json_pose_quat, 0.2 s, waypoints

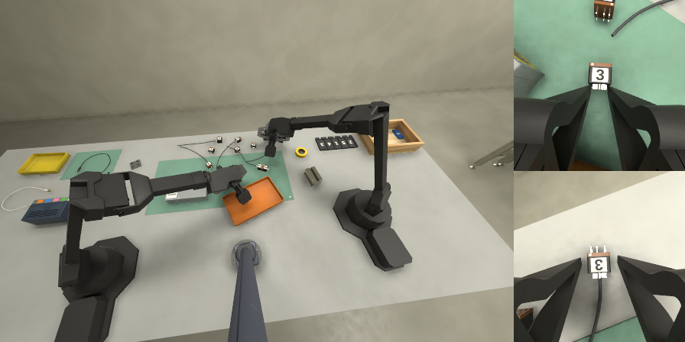R 509 -233 15, 46 -20 -87, -41 -91 0, 43. L 312 44 13, 43 26 -86, 50 -86 -1, 20. Camera -90 -15 655, 55 -12 -83, -21 -98 0
{"right": {"position": [0.509, -0.233, 0.015], "rotation": [0.053, 0.945, -0.203, 0.252], "gripper": 0.043}, "left": {"position": [0.312, 0.044, 0.013], "rotation": [0.073, -0.932, -0.250, -0.252], "gripper": 0.020}}

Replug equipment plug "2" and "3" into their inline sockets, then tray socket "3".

{"right": {"rotation": [0.051, 0.945, -0.204, 0.251], "gripper": 0.027}, "left": {"rotation": [0.073, -0.932, -0.249, -0.252], "gripper": 0.006}}
